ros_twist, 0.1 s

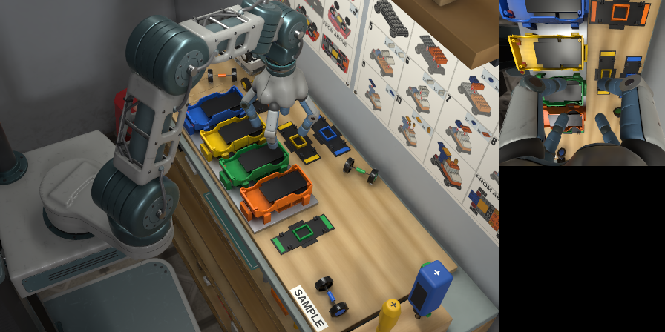R 496 1 135, 0 -3 -100, 76 -65 3, 80, tips 0 -49 158, 50 0 158, 0 50 157, -50 0 157. Base. Camera 51 -813 1135, 26 57 -78, 91 -42 0

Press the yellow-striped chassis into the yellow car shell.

twist: {linear: {x: 0.170, y: 0.068, z: -0.100}, angular: {x: 0.08, y: -0.03, z: 0.02}}
gripper: {position: 0.052}
thumb: {thumb_x: 0.000, thumb_y: 0.155, thumb_z: -0.029}
index: {index_x: -0.229, index_y: 0.000, index_z: -0.049}
middle: {middle_x: 0.000, middle_y: -0.227, middle_z: -0.049}
ring: {ring_x: 0.229, ring_y: 0.000, ring_z: -0.049}
cmd_vel: {linear: {x: 0.000, y: 0.000}, angular: {z: 0.00}}
